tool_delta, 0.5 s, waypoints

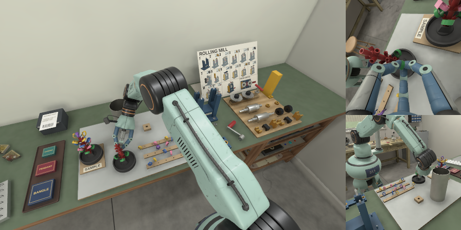R -241 648 409, -25 71 -66, -21 62 75, 0, tips 0 -9 146, 5 4 146, -6 5 146. Base. Camera 736, 0 73 68, 100 0 0

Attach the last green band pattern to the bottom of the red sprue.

R497503504501497504500t500508496i492494495m509494494 B500500500
